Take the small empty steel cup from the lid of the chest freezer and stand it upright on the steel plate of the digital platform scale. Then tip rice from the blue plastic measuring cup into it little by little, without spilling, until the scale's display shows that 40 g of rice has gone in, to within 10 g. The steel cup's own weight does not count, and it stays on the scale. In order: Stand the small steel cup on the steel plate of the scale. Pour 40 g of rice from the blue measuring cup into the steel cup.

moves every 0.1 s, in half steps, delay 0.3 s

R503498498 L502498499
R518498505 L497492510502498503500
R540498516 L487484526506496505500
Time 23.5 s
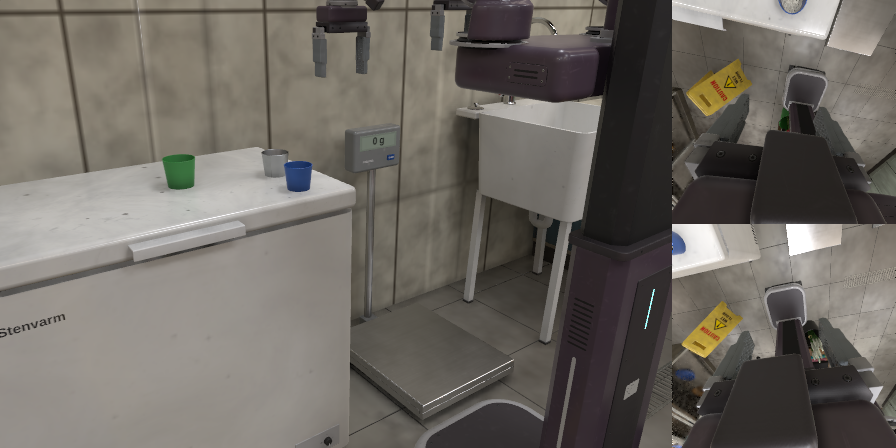C521 R567521597499600500582500557094e613416575 L502531560499600500582500557094e535419532

R564498526 L476474546510492510500
R584498536 L466466563512490514500
R598498541 L460460572516490516500
R603498542 L455458575517488517500
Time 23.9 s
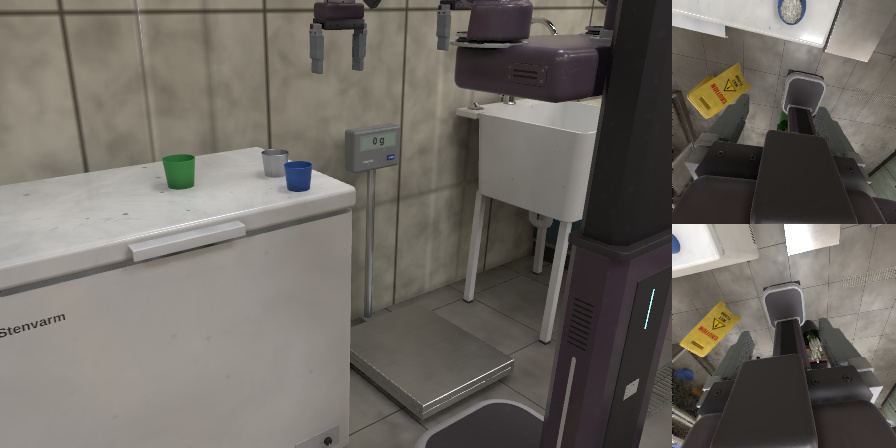C521 R573521600499600500582501557094e615415575 L500529564497600503581501559094e535418533

R603498542 L452456578517488517500
R603500542 L452456578517488517500
R601500544 L452454578517488517500
R601498544500500497500e531494513 L452454578519490516500
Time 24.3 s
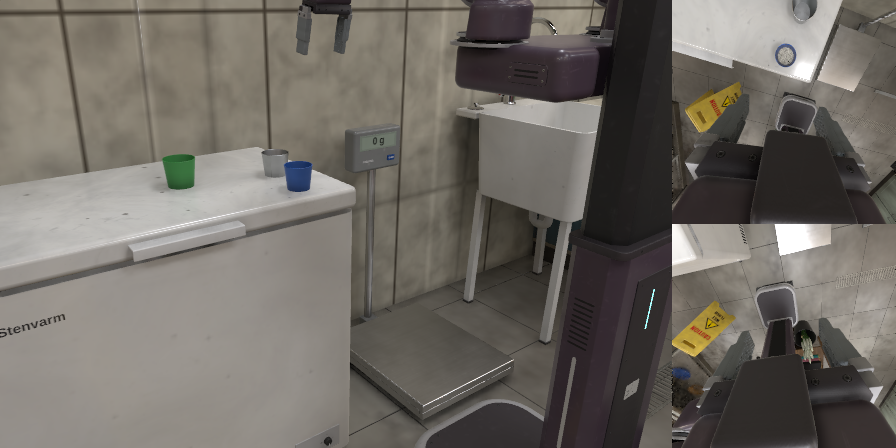C521 R594521609498600500582502557094e626413576 L490520580484598513575503566094e536418535

R604498544e527496518 L451454576520490518500
R604500544e527500520 L450454574520488518500
R598500541e524504520 L453458569519490516500
R590498537e522504521 L460460562516492516500
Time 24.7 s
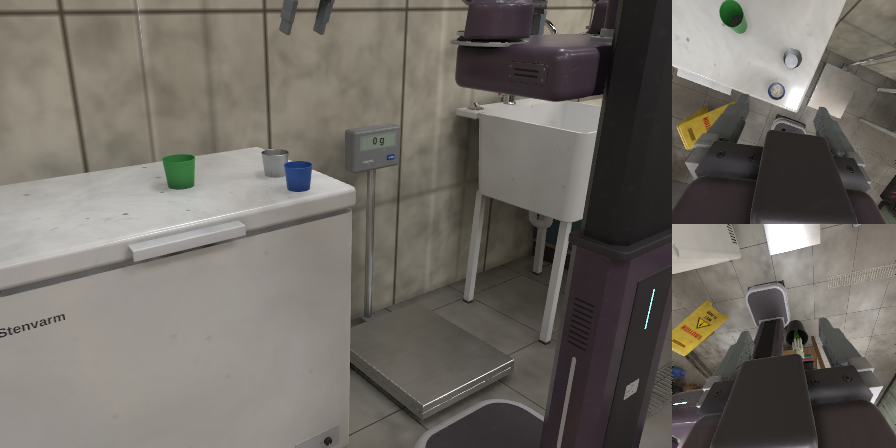C521 R616521619498600499582502557094e634412577 L479511598471593524568503573094e535420540

R574498529e519504521 L467468547514494512500
R554498521e513504515 L476476532510494508500
R531498510e507504510 L485486518506496505500
R514498502e501502504
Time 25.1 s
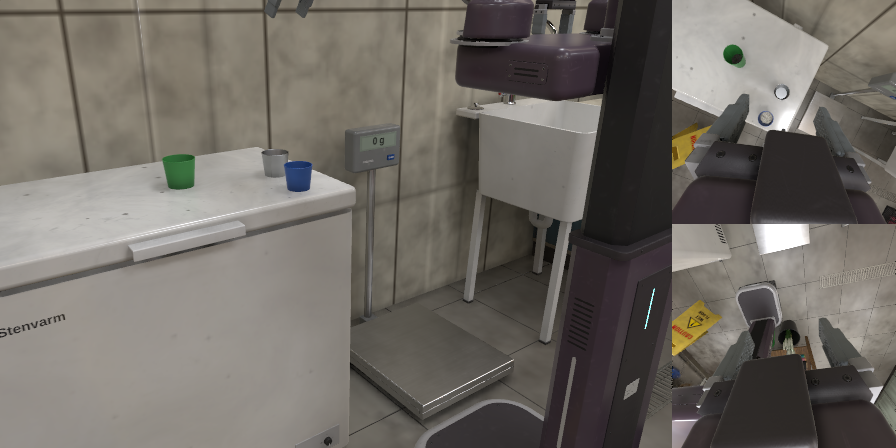C521 R636521628498600499582502557094e640412582 L469502613459585532562501578094e533423545

Re500500503 L499498498
R500498497
R500498497500500500500
hold
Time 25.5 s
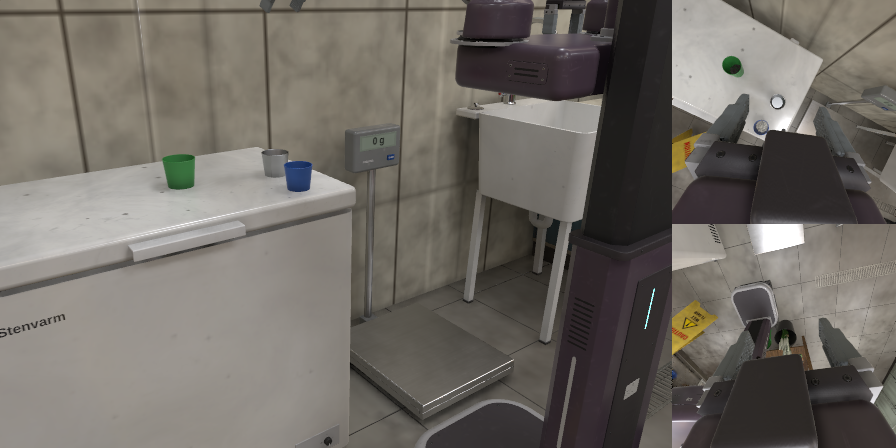C521 R642521631499600500582501557094e642412584 L467500616455583534561500580094e533425547

hold
L501496494
hold
L502498496
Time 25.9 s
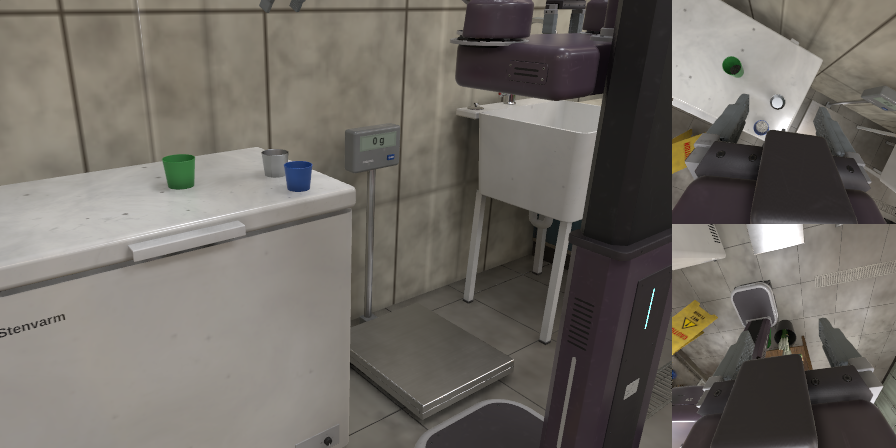C521 R642521631499600500582501557094e642412584 L466500616455583534561500580094e532425547

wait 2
R500500497
R500504497e500504503 L500502497e500508500
R500510497e500512503 L500510497e500516500
R500518497e500520500 L500518497e500522500
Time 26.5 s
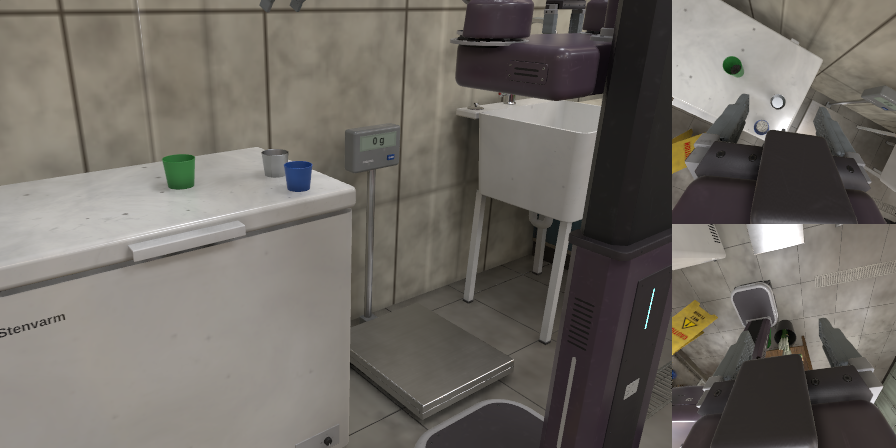C521 R642521631499600500582501557094e642412584 L467499616455583534561500580094e533425547

R502524499e500528500 L500524497e500528500
R502532499e500534500 L500532497e500534500
R500538497e501538504 L502538499e498538501
R500544497e499538508 L502544499e498540504
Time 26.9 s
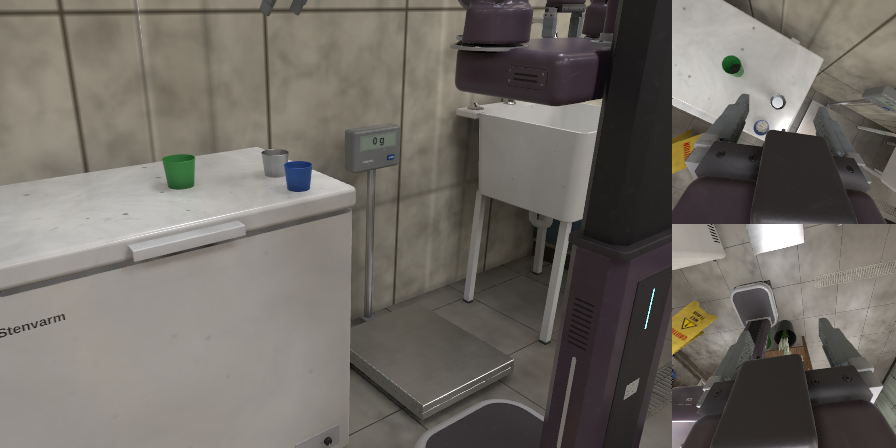C521 R642524631499600500582501557094e642415584 L467502616455583534561500580094e533427547

R499540498e499538506 L500540497e498538501
R499538498e500538503 L500538497e498536501
R500534497e500536500 L500532497e500534500
R503530498e502534499 L502530496e500534500
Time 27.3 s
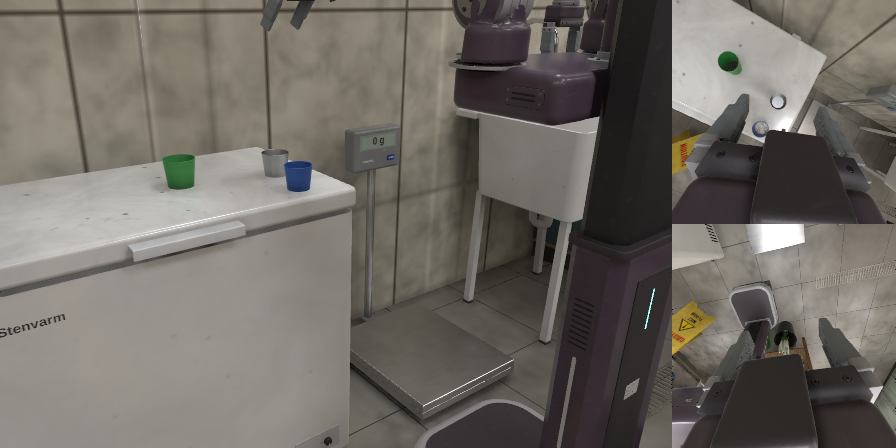C521 R642533631499600500582501557094e642423585 L467511616455583534561500580094e532436547

R502532499e501534502 L500532497e500536500
R500534497e500534503 L500536497e498536501
R500530497e500532500 L502532499e500534500
R500530497e500534500 L502530499e500534500
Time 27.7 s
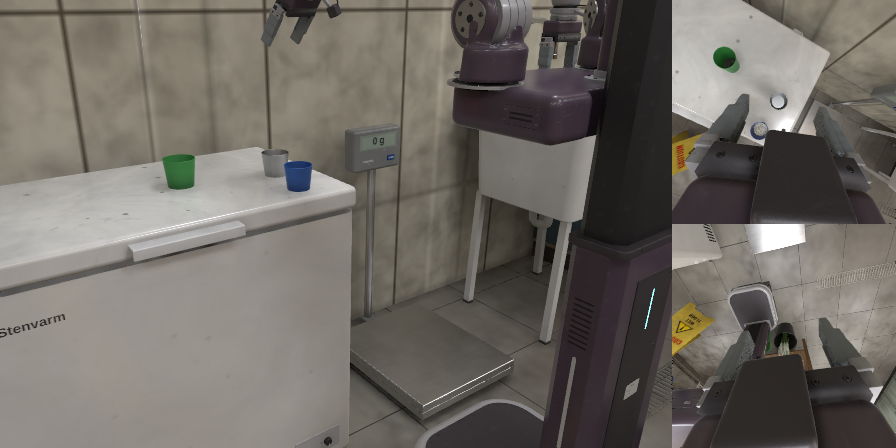C521 R642541631499600500582501557094e642431586 L466519616455583534561500580094e532443547

R500534497e500536500 L500532497e500534500
R502532499e500534500 L500530497e500534500
R502532499e500534500 L500532497e500534500
R500534497e501534502 L500534497e498536501
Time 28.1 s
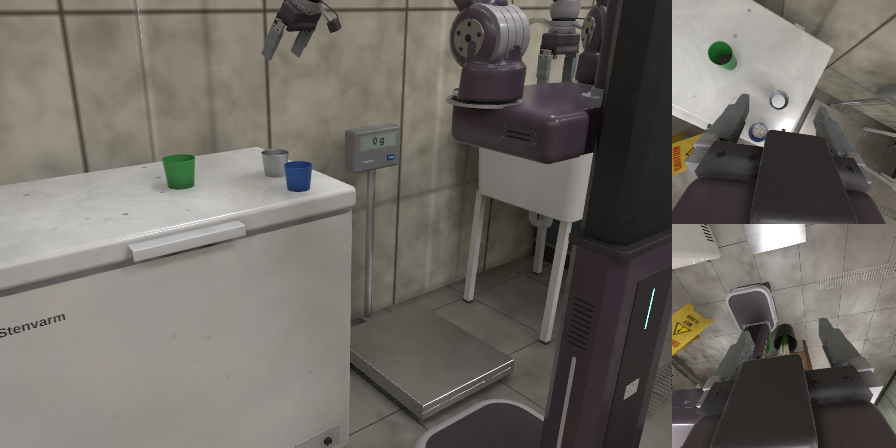C521 R641548631499600500582501557094e642438586 L467527616455583534561500580094e532451547

R500532497e500534500 L500532497e500536500
R500532497e500536500 L500532497e500536500
R500534497e500536500 L502534499e498536501
R500532500e500534500 L502532499e500534500
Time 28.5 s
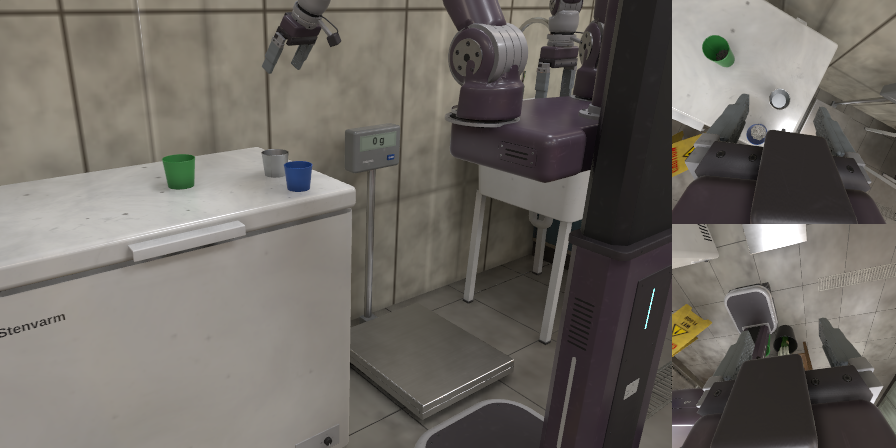C521 R642556631499600500582501557094e642446586 L466535616455583534561500580094e532459547

R500534500e500534503 L500534497e500534500
R500532497e500534500 L500532497e500534500
R500532497e500534500 L500532497e500534500
R502530499e500534500 L500530497e500534500
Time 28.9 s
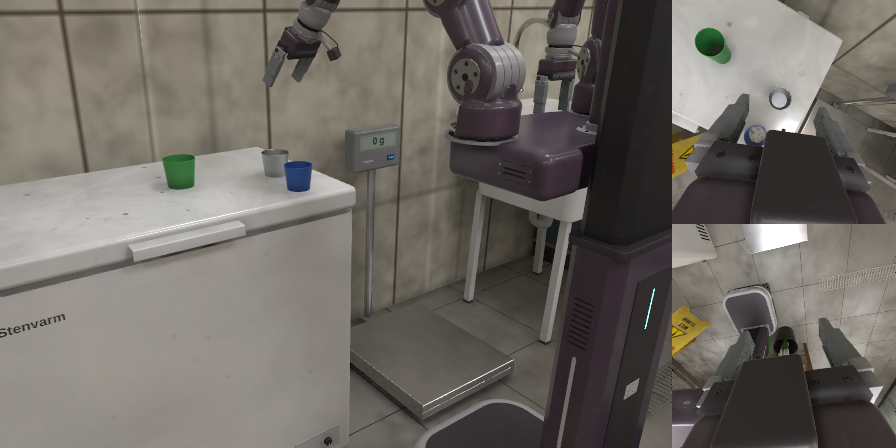C521 R641564631499600500582501557094e642454586 L467542616455583534561500580094e532466547

R502532499e500534500 L502532499e500534500
R500534497e500534500 L502534499e500536500
R500534497e500534500 L500534497e500536500
R500532497e500534500 L500532497e500536500
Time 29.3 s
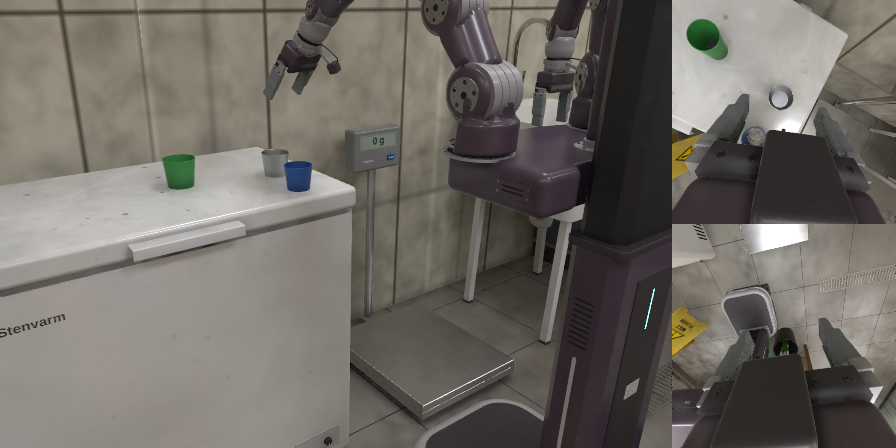C521 R642571631499600500582501557094e642461586 L466550616455583534561500580094e532474547

R502532499e500534500 L500532497e500534500
R502532499e500534500 L502530499e500534500
R500534497e500534500 L502532499e500536500
R500534497e500536500 L500534497e498536501
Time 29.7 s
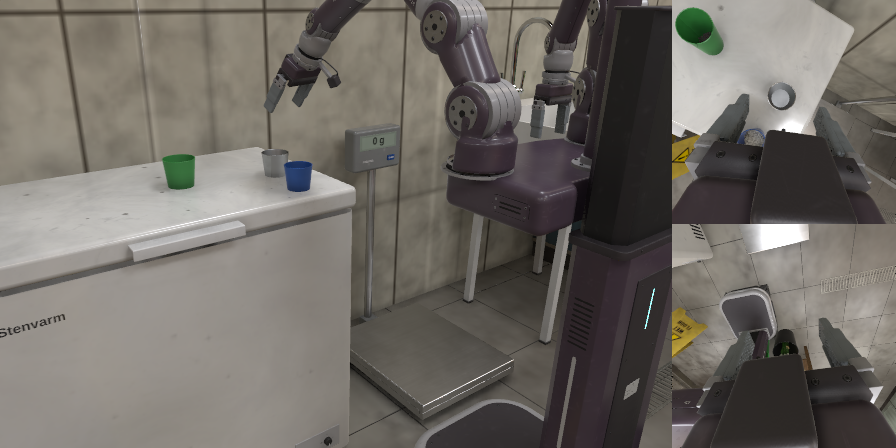C521 R642579631499600500582500557094e642469586 L466558616455583534561500580094e532482547

R500532500e500536500 L499532498e498534501
R500530500e500534500 L500532497e500534500
R500532497e500534500 L502532499e500536500
R500534497e500534500 L502532499e500536500
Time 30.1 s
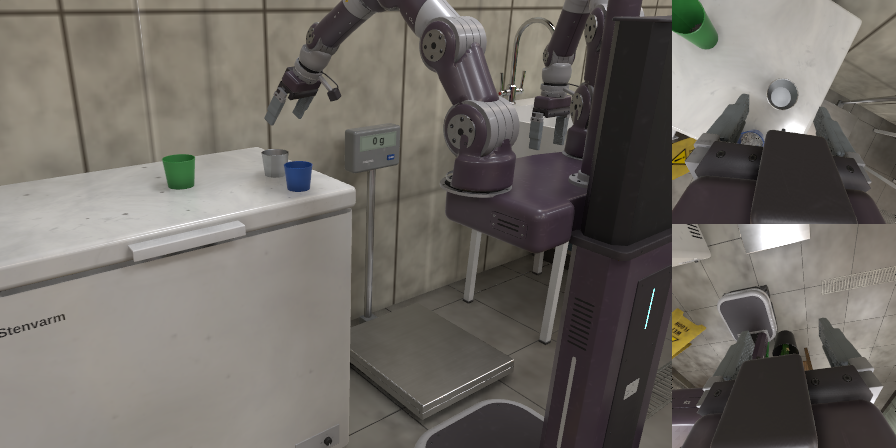C521 R642587631499600500582501557094e642477586 L467565616455583534561500580094e532490547

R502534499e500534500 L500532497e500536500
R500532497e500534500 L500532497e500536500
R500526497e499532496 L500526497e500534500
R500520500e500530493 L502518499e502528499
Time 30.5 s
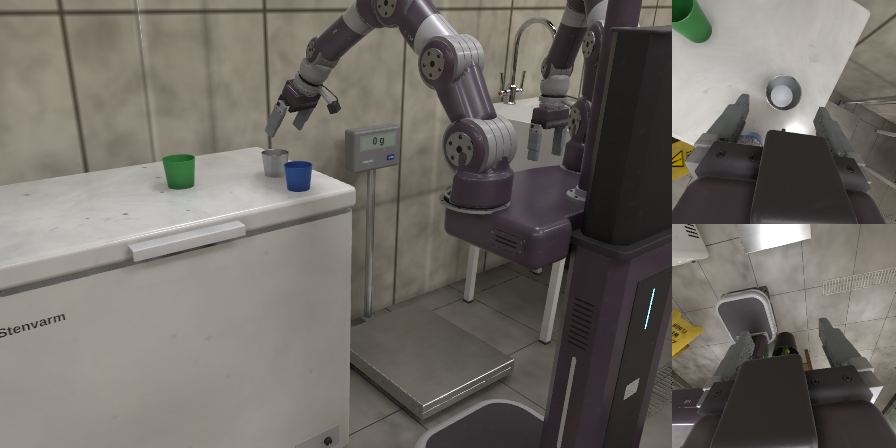C521 R642594631499600500582501557094e642485586 L467573616455583534561500580094e532497547

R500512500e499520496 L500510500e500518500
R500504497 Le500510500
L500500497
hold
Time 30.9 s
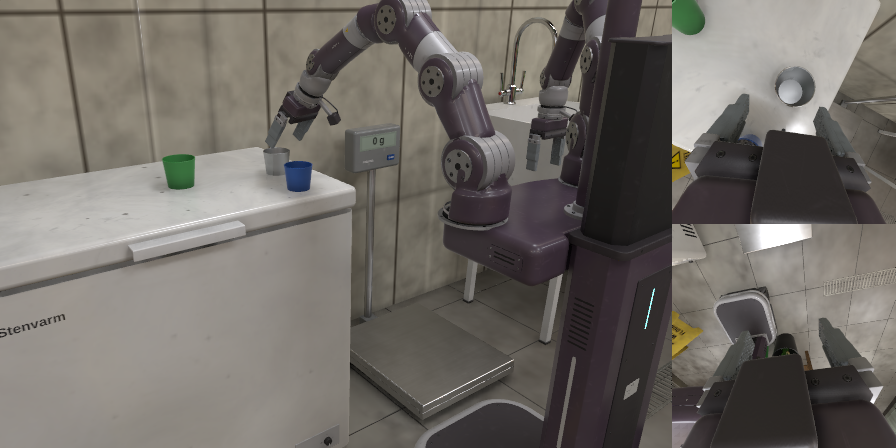C521 R642601631499600500582500557094e642492584 L467579616455583534561500580094e533504547

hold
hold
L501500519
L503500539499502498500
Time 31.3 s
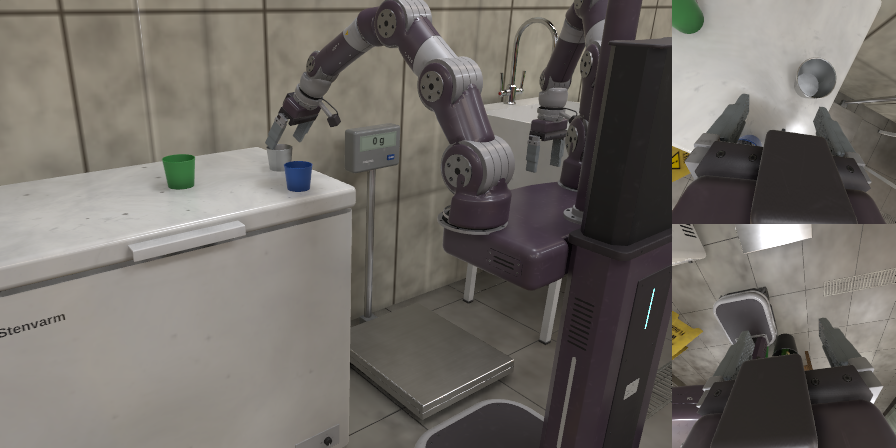C521 R642601631499600500582501557094e642493584 L467580616455583534561500580094e533505546

L504498551
L502498555
L501496546501500502500
L500498532
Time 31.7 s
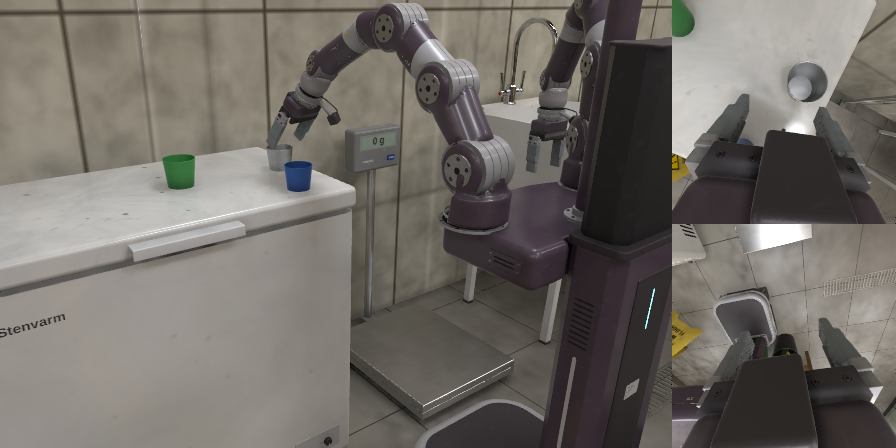C521 R641601631499600500582501557094e642493584 L467580622456584533561500579094e532508550

L502498516504500502500
hold
hold
L500498497500500500500
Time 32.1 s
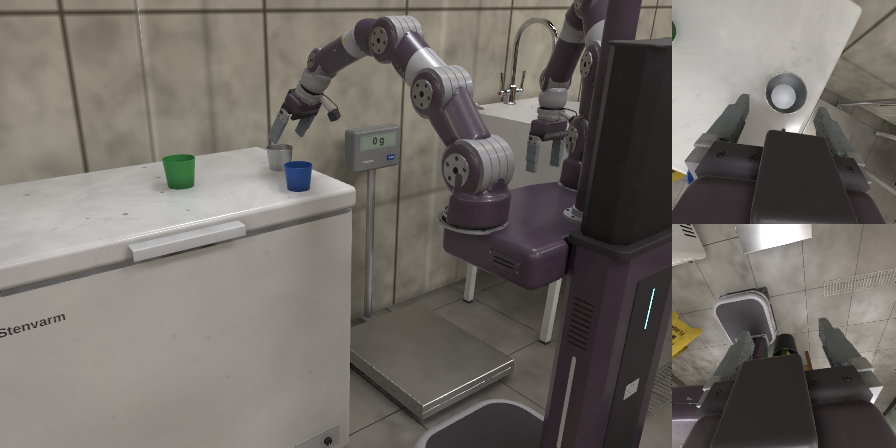C521 R641601631499600500582501557094e642493584 L467579631456583534561500579094e531514556

hold
hold
L491516504
L481534511
L475542517
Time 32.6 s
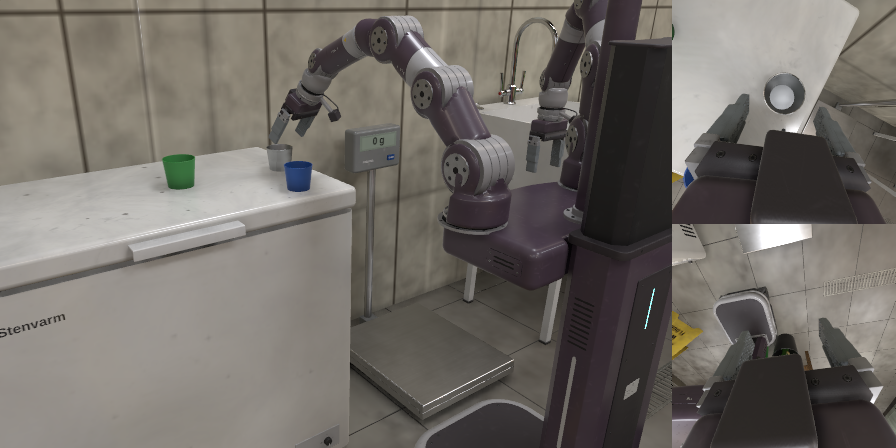C521 R642601631499600500582501557094e642493584 L467579631456583534561500579094e531514556

L474546518
L474548518
L477544519
L483534514
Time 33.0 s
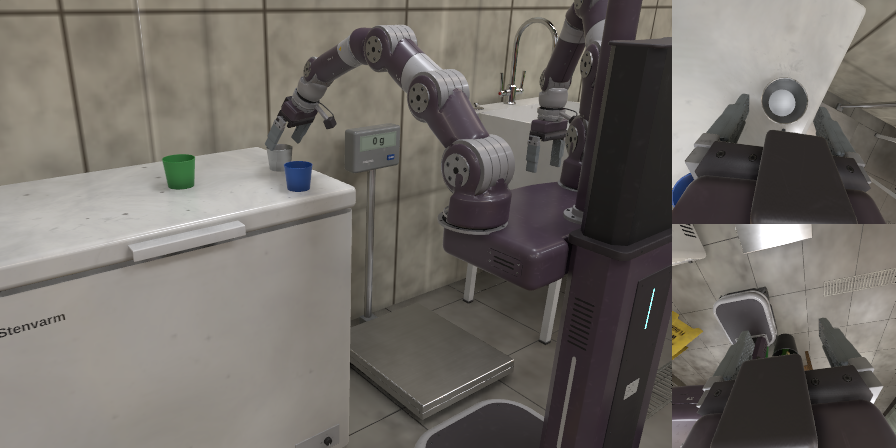C521 R641601631499600500582501557094e642493584 L464586634456583534561500579094e528519560

L487524509
L492510503
hold
hold
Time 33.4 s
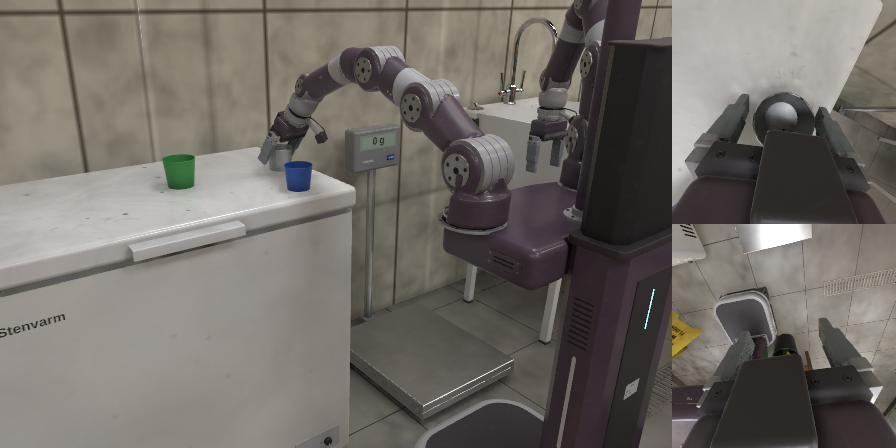C521 R641601631499600500582501557094e642493584 L458596638456583534561500579094e523530564

hold
L502500499500500500460
L502500499500500500460
L500498497500500500460
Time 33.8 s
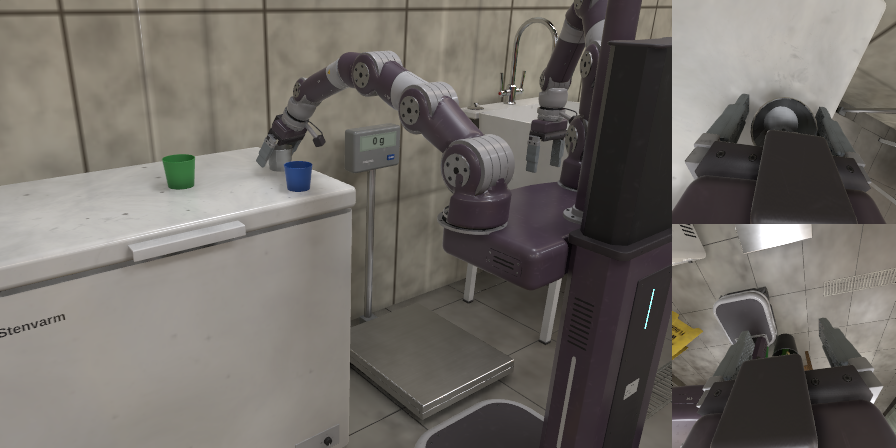C521 R642601631499600500582501557094e642493584 L457597639456583534561500579094e523531565

L500498497500500500490
L500498497500500500490
L502498499500500500490
hold
hold
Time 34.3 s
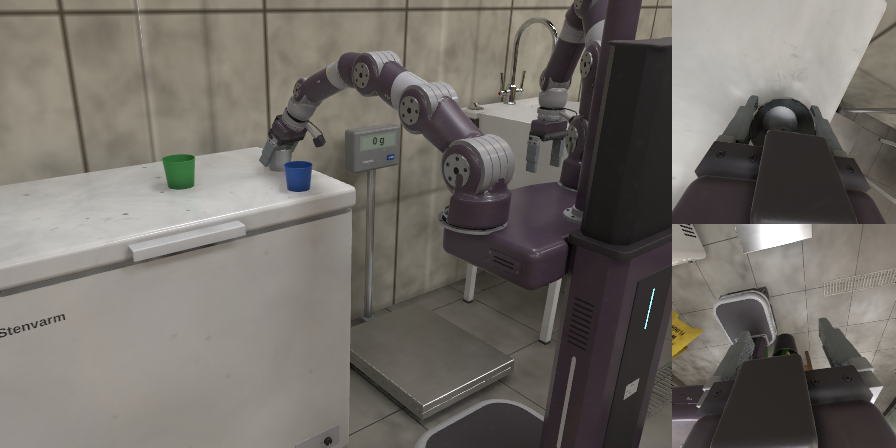C521 R641601631499600500582501557094e642493584 L457597639456583534561500579071e523531565

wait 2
L502474499
L509448499
L531430503500506500500
L556430510500512500500
L581460514500516500500
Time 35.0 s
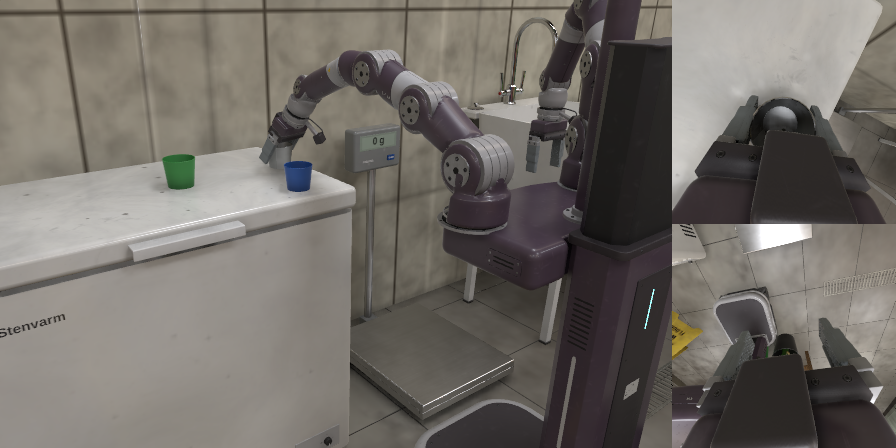C521 R641601631500600500582501557094e642493584 L458594639456583534561500579071e523531565

L598494517500520500500
L604518520499520498500
L604530520499518498500
L604534520502518499500
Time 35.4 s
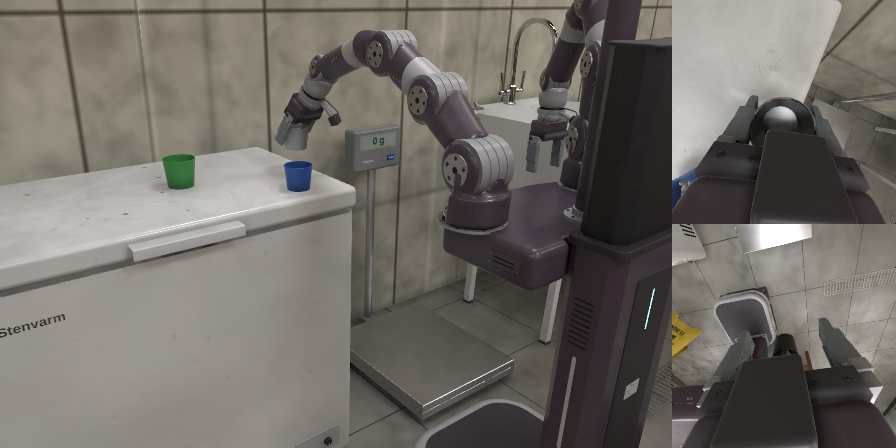C521 R642601631499600500582501557094e642493584 L471584641458582538568501573071e530521562

L604534522500516497500
L602532524499512498500
L602534526500510500500
L600534528500508500500
